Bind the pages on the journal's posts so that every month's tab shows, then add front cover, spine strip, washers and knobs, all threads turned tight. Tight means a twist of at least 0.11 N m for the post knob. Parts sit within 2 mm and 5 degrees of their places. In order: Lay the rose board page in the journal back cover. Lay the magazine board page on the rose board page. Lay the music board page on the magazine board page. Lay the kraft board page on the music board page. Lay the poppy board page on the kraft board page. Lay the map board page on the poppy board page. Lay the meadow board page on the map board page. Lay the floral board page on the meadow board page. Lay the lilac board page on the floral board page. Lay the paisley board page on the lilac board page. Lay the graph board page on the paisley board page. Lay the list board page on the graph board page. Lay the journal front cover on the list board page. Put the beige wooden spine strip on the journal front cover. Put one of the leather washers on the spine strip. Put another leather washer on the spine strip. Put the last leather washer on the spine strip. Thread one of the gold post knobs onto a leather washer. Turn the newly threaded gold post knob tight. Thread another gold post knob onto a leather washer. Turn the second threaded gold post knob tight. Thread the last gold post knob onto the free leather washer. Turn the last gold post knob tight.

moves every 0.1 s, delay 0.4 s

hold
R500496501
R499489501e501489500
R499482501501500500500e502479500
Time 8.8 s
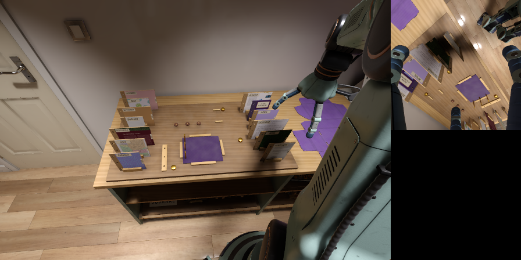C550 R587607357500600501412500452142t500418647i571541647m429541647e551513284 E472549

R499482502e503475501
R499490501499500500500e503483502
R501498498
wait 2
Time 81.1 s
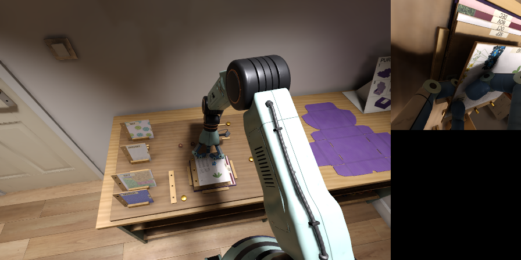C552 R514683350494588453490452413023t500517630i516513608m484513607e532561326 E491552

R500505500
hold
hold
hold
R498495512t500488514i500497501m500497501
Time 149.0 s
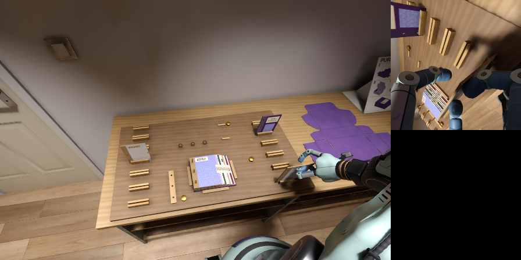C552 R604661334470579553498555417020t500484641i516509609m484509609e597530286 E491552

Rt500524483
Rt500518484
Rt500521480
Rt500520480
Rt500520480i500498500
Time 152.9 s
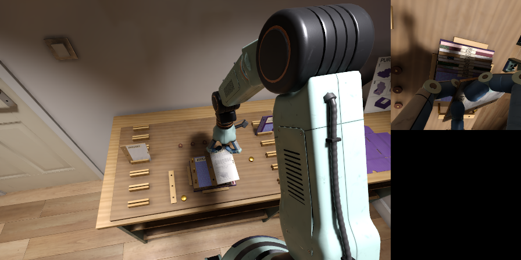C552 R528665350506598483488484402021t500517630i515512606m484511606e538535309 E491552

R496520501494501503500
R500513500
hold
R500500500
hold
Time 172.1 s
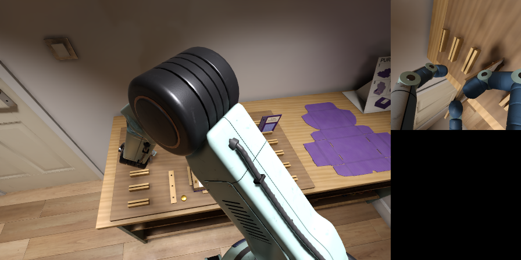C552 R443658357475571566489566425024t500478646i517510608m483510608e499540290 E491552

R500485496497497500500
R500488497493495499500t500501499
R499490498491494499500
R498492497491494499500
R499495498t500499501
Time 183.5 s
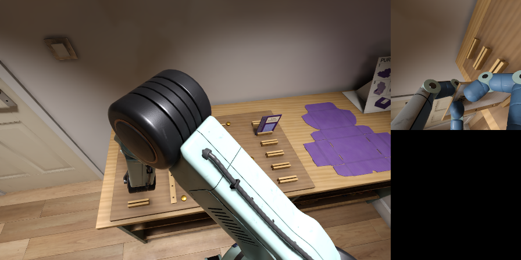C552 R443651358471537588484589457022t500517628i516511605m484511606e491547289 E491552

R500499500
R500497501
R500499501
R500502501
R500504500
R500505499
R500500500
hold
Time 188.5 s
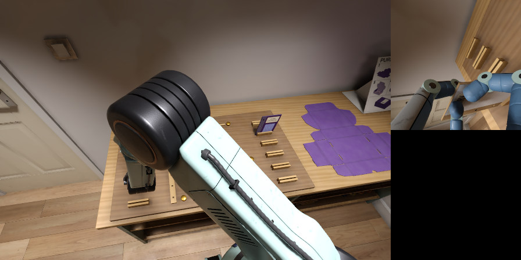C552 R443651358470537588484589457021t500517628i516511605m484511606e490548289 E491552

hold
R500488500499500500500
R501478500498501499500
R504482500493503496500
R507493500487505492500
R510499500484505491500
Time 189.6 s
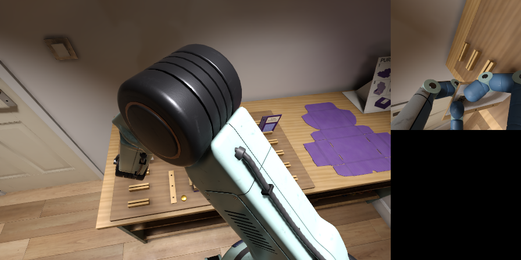C552 R448646357481557580490580441022t500518628i516511605m484511606e498537285 E491552

R531509498481504495500
R535511498481503496500
R538513497481503496500
R539514497481503496500
R539514497480502497500
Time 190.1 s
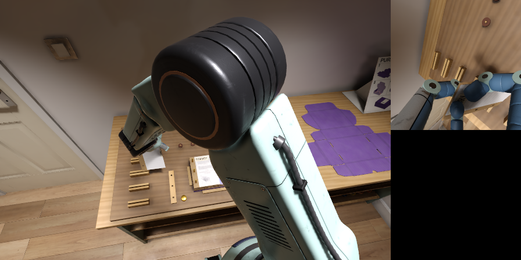C552 R461649356494582557492557418022t500518628i516511605m484511607e508531287 E491552

R539514497480502498500
R539514497480502499500
R537514497480501500500
R536514498480500502500
R535515499480500503500
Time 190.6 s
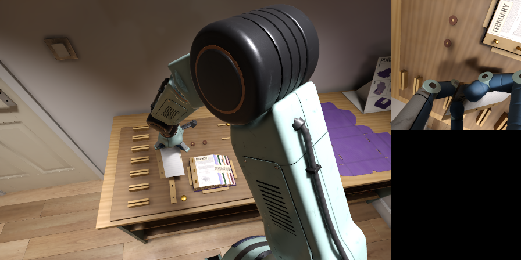C552 R482657354502597526490526404022t500518628i516511605m484511607e517530293 E491552

R534517500481500504500
R534520499481500505500
R529520499481499505500
R524521500482499506500
R514521500487500505500
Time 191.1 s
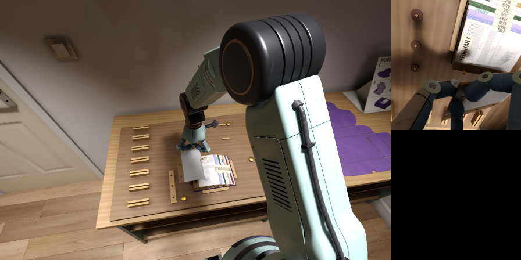C552 R501665352499599490489490401022t500518628i516511605m484511607e526536306 E491552

R506519500494500503500
R502512500
R500505499
hold
hold
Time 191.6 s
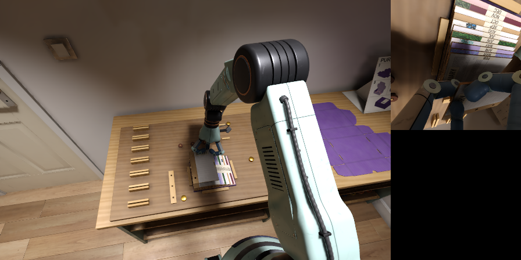C552 R513675351490592461492461408022t500517628i516511605m484511607e534550320 E491552

R500500500499500500500
R499502500
R499504500499499500500
R499505500
R500506500
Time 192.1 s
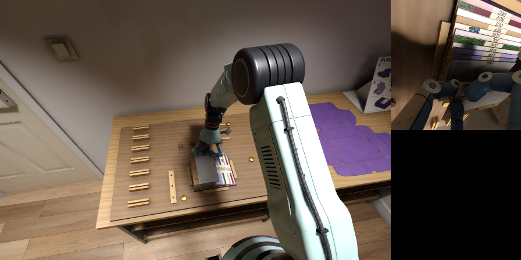C552 R513677351490592461493460408022t500518628i516511605m484511607e534553322 E491552

R501505500
R501503500
R500502501
R499502501
hold
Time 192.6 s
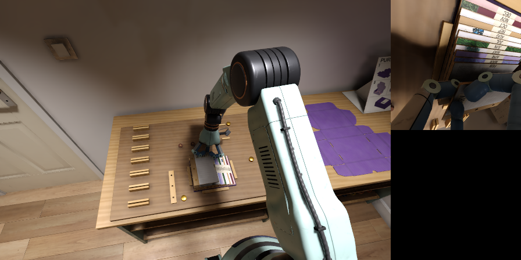C552 R513680351490591460494459409022t500517628i516511605m484511607e534555324 E491552

R499501499
hold
R500501499
R501501499
R501501500500500499500
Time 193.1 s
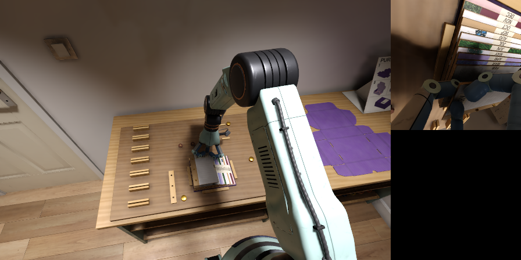C552 R513681352490591460494459409022t500517628i516511605m484511607e533556324 E491552

hold
R500500501500500498500
R500500501500500496500
R500500500501500495500
R500500500501500494500
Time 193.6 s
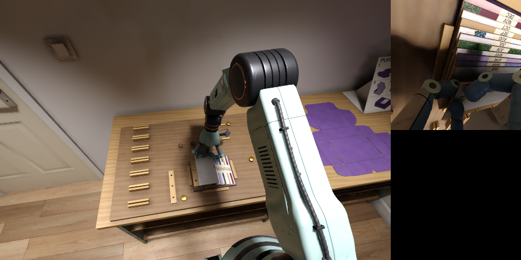C552 R513681351491591460493459409022t500518628i516511605m484511606e533556324 E491552

R501499500501500493500
R500500500501500495500
R500500500
R500500500500500499500
hold
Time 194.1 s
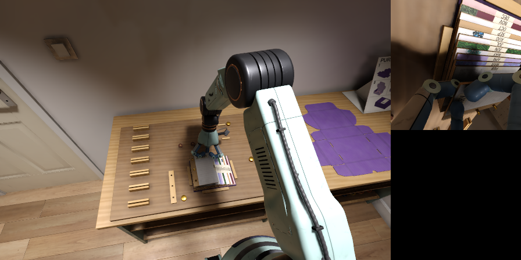C552 R514681352498592461490461409022t500518628i516511605m484511606e531556324 E491552

R500500500
Rt500509490
R499496508t500482519i501498504
R497491520t500478521i501497504m500498502
R497486527501500500500t500478517
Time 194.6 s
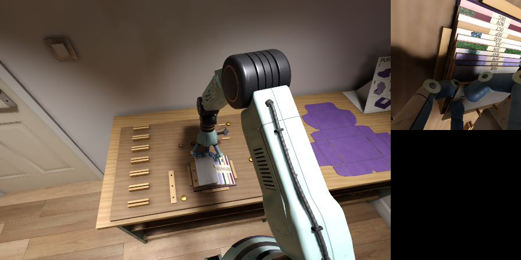C552 R514681352502592462488462408022t500518628i516511605m484511606e530556323 E491552

R498485527504500499500t500484510i499500500
R503487520509499497500t500489506
R511490511515498495500t500501499i500501499
R519493505517497494500t500505497
R524493504518497494500t500506497
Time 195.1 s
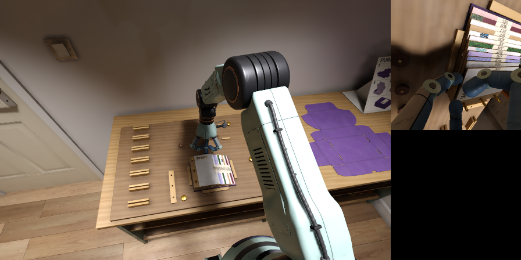C552 R513677360502593463488463408010t500499648i517509609m484509608e530558324 E491552

R529492506519498494500
R532491507519497495500
R535490507518496496500
R539489508518496497500
R543488510518496500500
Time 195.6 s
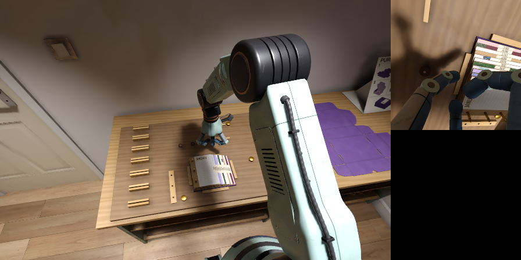C552 R522672366512599490490491401010t500499647i517510608m484509608e532547318 E491552

R545486511518496504500
R545485510517496508500
R541485509515497511500
R539484509515498512500
R540483511515498511500
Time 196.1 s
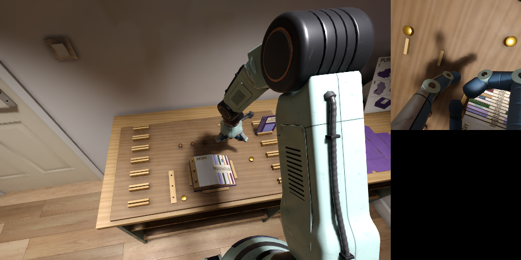C552 R543666372514596525496526403009t500500647i517510608m484509608e541535309 E491552

R542481514515497509500
R546479516513496508500
R547478519510495507500
R545479522506494506500
R543484527501493506500
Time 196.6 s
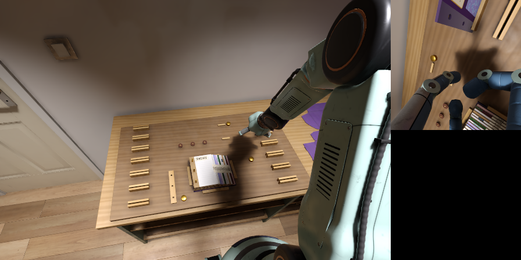C552 R565658378494586551493551414009t500500647i517510608m484509608e559529303 E491552

R539490530497491507500
R528503522496493505500
R515514511496496503500
R504513504498498502500
R500506501
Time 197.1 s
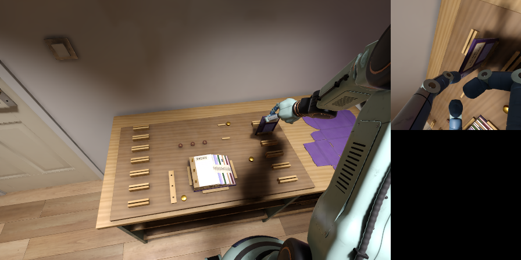C552 R589647391477578559495559420009t500500647i517510608m484509608e576531303 E491552

hold
hold
Rt500502498
Rt500493501
Rt500485503
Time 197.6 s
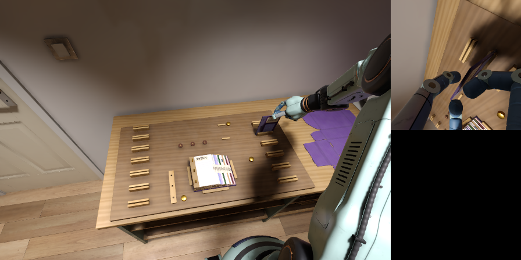C552 R594651395470579554497555417009t500500647i517510608m484509608e583540308 E491552

hold
Rt500485502
Rt500485501
Rt500486501
Rt500493499
Rt500499498
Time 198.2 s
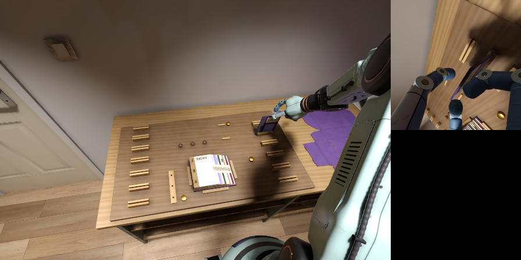C552 R594651395470579554497556417017t500488649i517510608m484509608e583540308 E491552

Rt500502498
Rt500504498
Rt500504497
R500502501t500504497
R498512502t500504497
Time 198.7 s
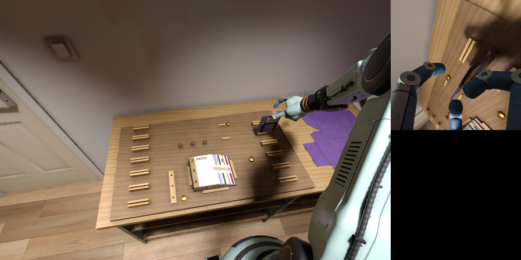C552 R594651395470579554497556417027t500474648i517510608m484509608e583540308 E491552

R496523503t500504497
R497523504t500504497
R499517505t500504496
R500509503
R500503501
hold
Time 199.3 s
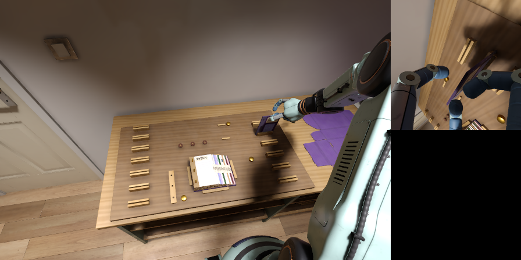C552 R593656396470579554498555417022t500480644i517510608m484509608e584543311 E491552

Rt500500501
Rt500510501
Rt500519495
Rt500524487
Rt500524483
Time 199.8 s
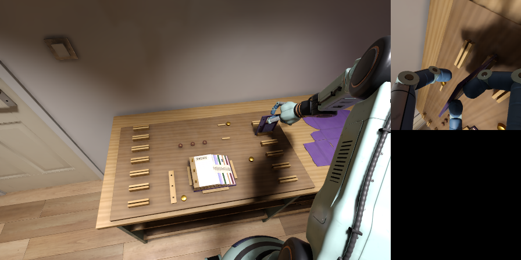C552 R593661397470579554497556417020t500484640i517510608m484509608e584546313 E491552

Rt500520483
Rt500521480
Rt500520480
Rt500520480
Rt500520480
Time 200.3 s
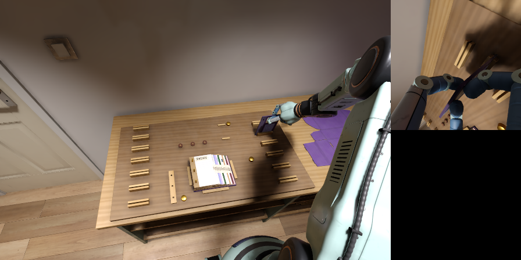C552 R593661397470579554497556417014t500507633i517511608m484511608e584546313 E491552

hold
Rt500520479
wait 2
R499497499506501501500
R499491500513503502500
R501485501516505503500
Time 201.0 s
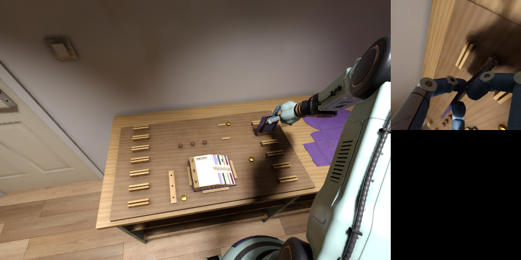C552 R593660398470578555497557418019t500511634i517513608m484513608e585546313 E491552

R501481501517505502500
R499481500515505501500
R496483499511506499500
R486488495501508495500
R474492490492510491500
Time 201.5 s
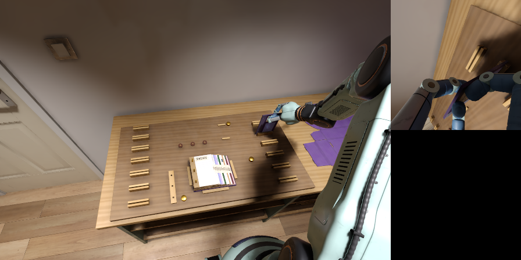C552 R593655399471565570491571430020t500514632i516513607m485513607e585544311 E491552

R462497484487510490500
R457501480485508491500
R457502478483506493500
R457502478482505494500
R459502480482503495500
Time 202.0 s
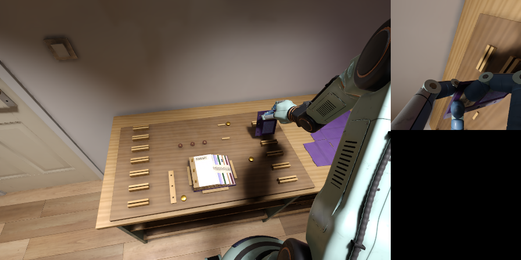C552 R586649396487563576488576436021t500517630i516512606m485512607e577536307 E491552

R462503481482502495500
R464503480482501494500
R462505478481501494500
R460508477481502496500
R460511478481503498500
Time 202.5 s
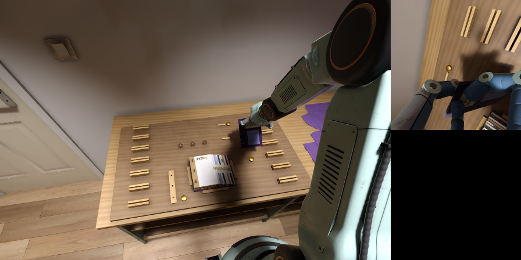C552 R563650384502584554490554416021t500517630i516512606m485512607e558527301 E491552

R461513478481502501500
R463514479480502503500
R465515480481502504500
R466517481481501504500
R469517483481501505500
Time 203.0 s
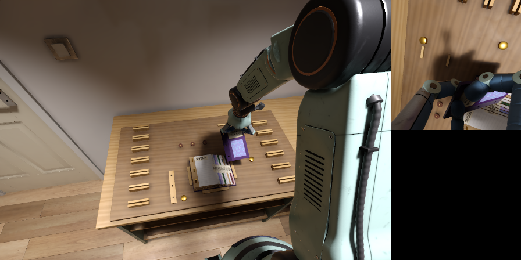C552 R543654371511597523489524403021t500517630i516512606m485511607e546527301 E491552

R470517483481501506500
R472517484482501506500
R474519485482501505500
R479520487482502505500
R483521490482502506500
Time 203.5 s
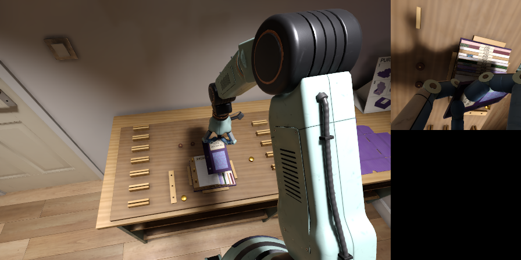C552 R524663359504599488487488402021t500517630i516512606m485511607e538535309 E491552

R490522494487501505500
R496521498494500502500
R499512499498500501500
R500504499
hold
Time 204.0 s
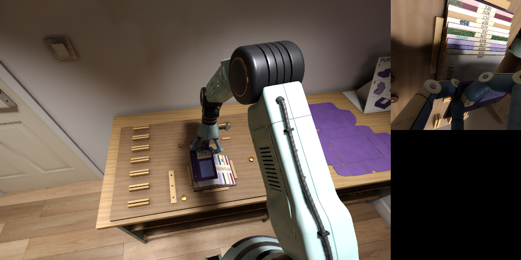C552 R512673351494590456487456411021t500517630i516512606m485511607e532551321 E491552

R501500500
hold
R501502500503499502500
R501504500505498504500
R501505500504498504500
R501505500
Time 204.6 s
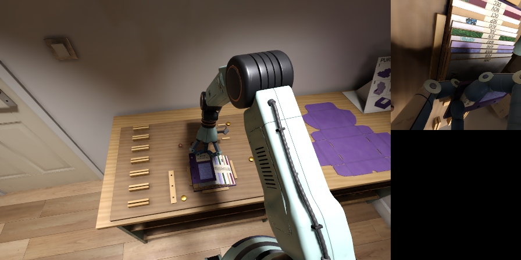C552 R511677351493588453488453413021t500517630i516512606m485511607e532557324 E491552

R501505501
R501504500500500499500
R501502500501500498500
R500500501501500498500
R499500501500500498500
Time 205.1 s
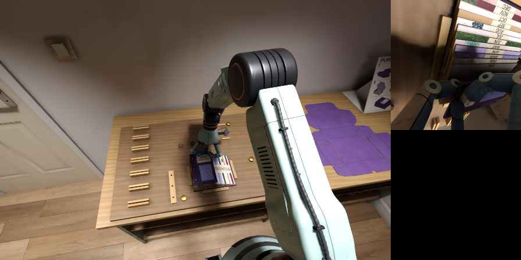C552 R512679351490590458492457410021t500517630i516512606m485511607e533556324 E491552

R499500500500500498500
R500500499500500498500
R501500498
R501500499500500498500
R501500501501500498500
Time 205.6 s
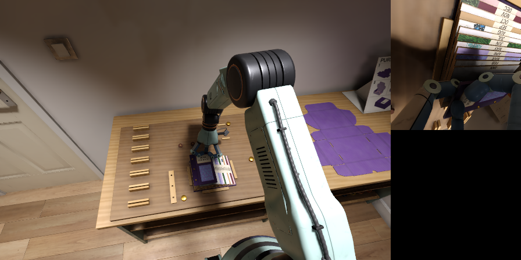C552 R512680351492591458491458410021t500517630i516512606m485511607e532557324 E491552

R501500501501500498500
R500500501500500498500
R500500501500500497500
R500500500501500495500
R501500500501500494500
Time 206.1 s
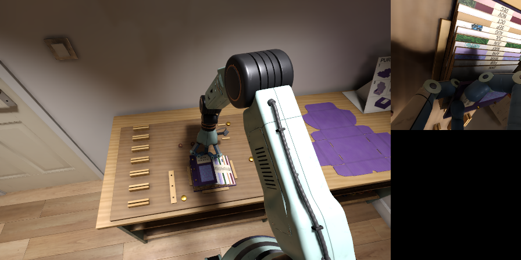C552 R512680351495591459489458410021t500517630i516512606m485511607e531557324 E491552

R501500500501500494500
R500500500501500495500
R500500500
hold
hold
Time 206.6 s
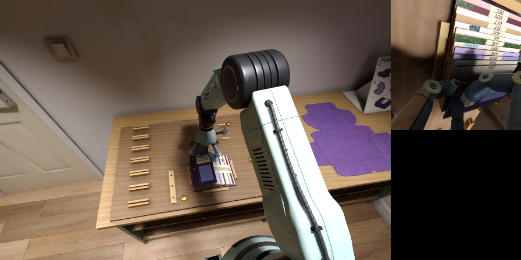C552 R512680351502592460486460409021t500517630i516512606m485511607e529557323 E491552

R499496509t500497507i500498501m499498501
R498491518t500480519i500497502
R496486527t500478518i500497502m499498501
R496482528t500486509
R497473521503502500500t500493504
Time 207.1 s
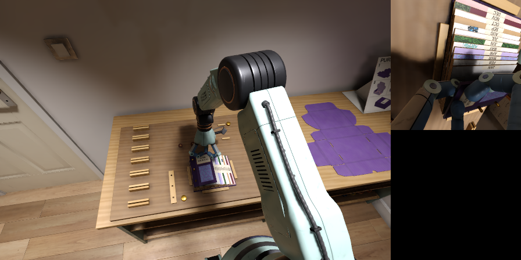C552 R512680351506592461485462409021t500517630i516512606m485511607e528557323 E491552

R498465512507504500500t500501500
R499465506509504500500t500502499
R499471504508504500500m500500499
R500484502
R500495501
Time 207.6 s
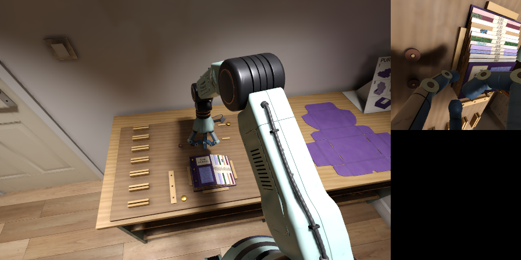C552 R511671362505592462483463408011t500497648i516509608m483509609e529557323 E491552

hold
hold
Ri500500501m500501501
Rt500489504i503502511m497502511
Rt500462508i518510531m483510531
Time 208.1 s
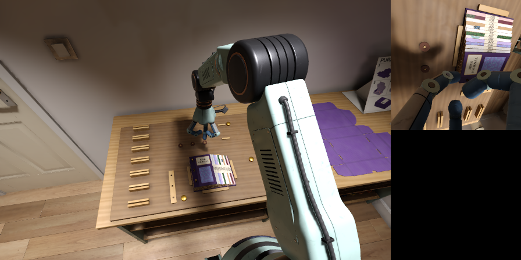C552 R510659365504596472478473406009t500500647i516509608m483509608e530547317 E491552

Rt500442505i540523537m460523537
Rt500439497i548528525m452528525
Rt500457492i533520508m467519508
Rt500476493i518511499m482511499
Ri507504498
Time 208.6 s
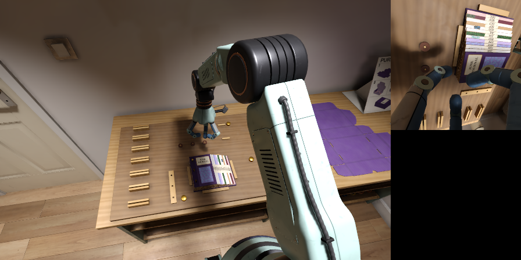C552 R510659365504596471479473406041t500474654i526515631m474515631e530547317 E491552

hold
R498500497501502500500t500504500i496497500m505497500
R487502486503510498500t500514500i490494500m510494500
R475505474505520496500t500512500i490494500
R468506464507527495500t500509499i491495499m508495499
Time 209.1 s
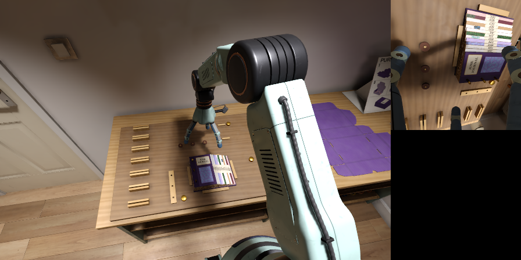C552 R510659365504596471479473406142t500419647i570541647m429541647e530547317 E491552

R466507460507529495500t500505499i491495499m509495499
R465507458508530496500t500504500i491495500m509495500
R466507458508530496500t500505500i490494500m510494500
R466507457508531497500t500507500i489494500m510494500
R467507457507531497500t500508500i490494500m510494500
